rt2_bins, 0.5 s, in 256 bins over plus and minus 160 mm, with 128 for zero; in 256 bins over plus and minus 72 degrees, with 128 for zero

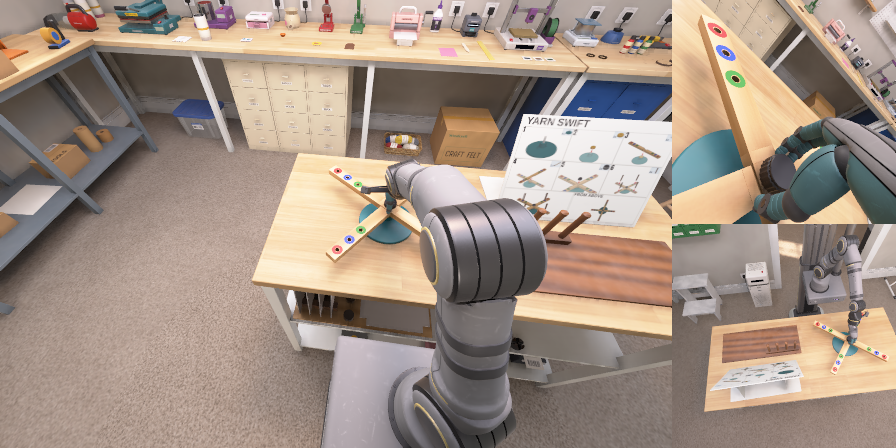R 536 85 91, -2 0 -100, 99 -13 -2, 42, tips 13 12 104, 20 67 105, 5 67 105. Base. Head 8 52. Camera 14 169 643, 61 8 -79, 14 -99 0

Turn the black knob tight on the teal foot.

0 129 128 129 128 128 209 120 128 128 128 128 128 128 128 128 128 128 128 128 128 128
